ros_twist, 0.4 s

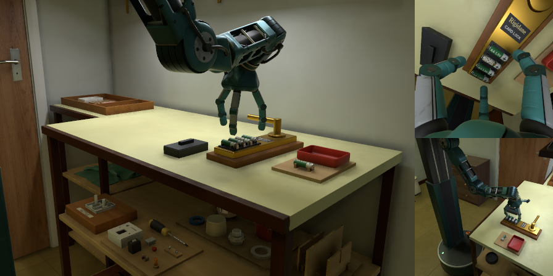R 522 158 92, -1 7 -100, 11 -99 -7, 94, tips 0 -47 153, 59 34 157, -43 25 154. Base. Camera -121 -524 288, 60 76 -24, 78 -62 0

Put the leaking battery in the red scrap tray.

twist: {linear: {x: 0.000, y: 0.000, z: 0.000}, angular: {x: 0.00, y: 0.00, z: 0.00}}
gripper: {position: 0.045}
thumb: {thumb_x: 0.000, thumb_y: 0.000, thumb_z: 0.000}
index: {index_x: -0.072, index_y: -0.041, index_z: -0.014}
middle: {middle_x: 0.048, middle_y: -0.026, middle_z: -0.003}
cmd_vel: {linear: {x: 0.000, y: 0.000}, angular: {z: 0.000}}
